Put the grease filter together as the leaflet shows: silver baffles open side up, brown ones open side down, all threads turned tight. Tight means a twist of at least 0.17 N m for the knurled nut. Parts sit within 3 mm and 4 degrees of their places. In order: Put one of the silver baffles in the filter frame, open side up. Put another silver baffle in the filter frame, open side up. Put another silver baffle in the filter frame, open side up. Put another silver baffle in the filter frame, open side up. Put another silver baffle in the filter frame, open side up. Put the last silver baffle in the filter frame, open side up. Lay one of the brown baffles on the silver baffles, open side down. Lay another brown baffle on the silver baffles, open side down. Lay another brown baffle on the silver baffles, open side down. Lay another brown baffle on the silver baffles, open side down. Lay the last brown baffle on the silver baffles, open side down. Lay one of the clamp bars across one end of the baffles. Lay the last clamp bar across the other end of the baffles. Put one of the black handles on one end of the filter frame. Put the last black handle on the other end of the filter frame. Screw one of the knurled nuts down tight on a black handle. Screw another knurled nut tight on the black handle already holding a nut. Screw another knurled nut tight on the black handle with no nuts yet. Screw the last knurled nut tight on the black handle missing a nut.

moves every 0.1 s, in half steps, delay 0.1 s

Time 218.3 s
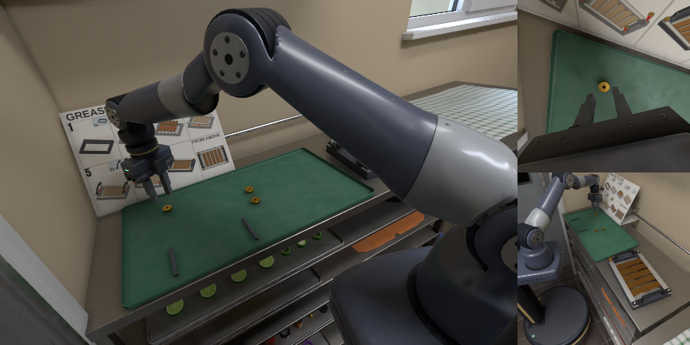C532 R424593378499600500550500587033e495510336

R503498500
R503500500
R503510500
R503522500
R503532500
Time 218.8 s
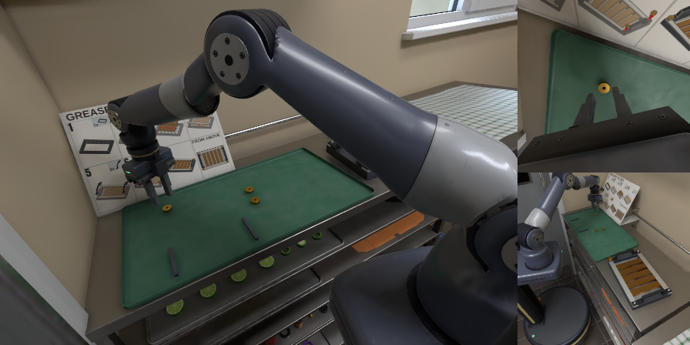C532 R424595378499600500550501586033e495510337

R501536499
R501530499
R501522499
R503512500
hold
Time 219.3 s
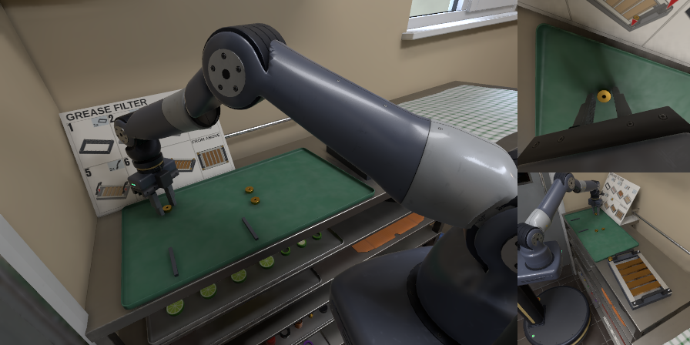C532 R424604378499600500550501586033e493514338

hold
R501498499501500499479
hold
hold
hold
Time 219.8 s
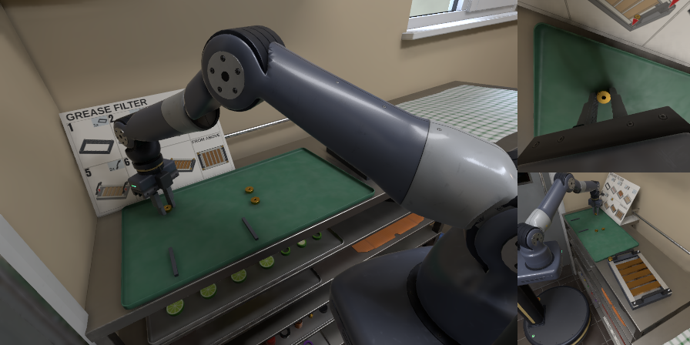C532 R424604378500600500550500586024e493514338

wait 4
R504496498
hold
hold
hold
R506476500
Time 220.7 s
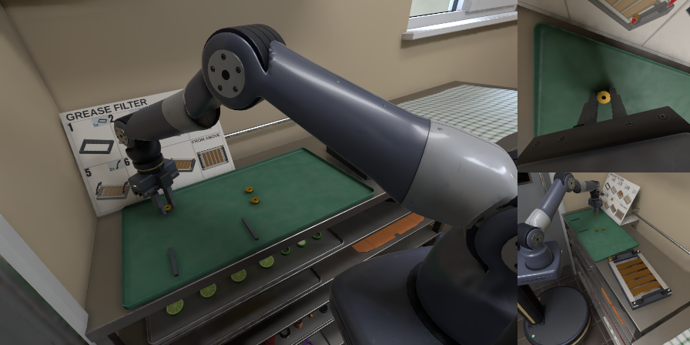C532 R424604378500600500550500586024e493514338

R511454502499496501500
R530434512499488501500
R553430522500480500500
R573442533500472500500
R588460541500466500500
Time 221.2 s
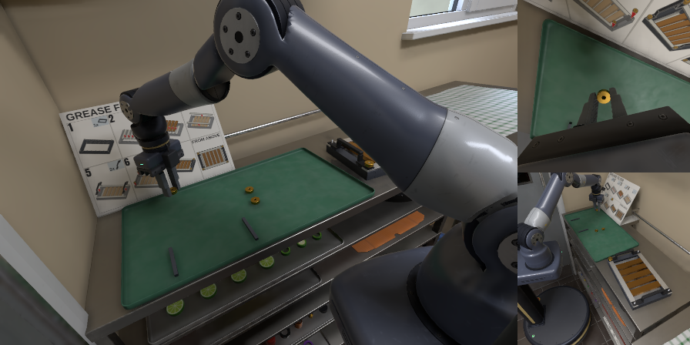C532 R435589383499600500537500593024e502501338

R593480543501464499500
R593492543501464499500
R592498542499462499500
R593498543499462499500
R593498543500464500500
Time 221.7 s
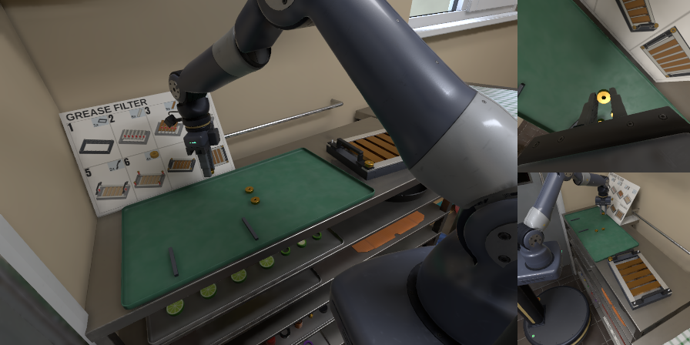C532 R460586395499600500502500600024e516491342

R591496541500464500500
R592496542501464499500
R592498542501464499500
R592498542500464500500
R591498541500464500500
